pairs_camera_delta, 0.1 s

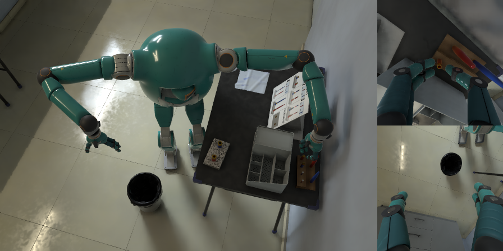R -408 114 1522, 2 52 85, 100 -9 3, 126, tips 0 -75 146, 12 74 147, -12 74 147. L 553 131 1495, 2 52 85, 34 80 -50, 20, tips 0 19 145, 12 -18 147, -12 -18 147. Base. Camera 2178, -2 -52 -85

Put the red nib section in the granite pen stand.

L: position x=+0 y=+8 z=+16 grip=+1 thumb thumb_x=+0 thumb_y=+0 thumb_z=+0 index index_x=+0 index_y=+0 index_z=+0 middle middle_x=+0 middle_y=+0 middle_z=+0
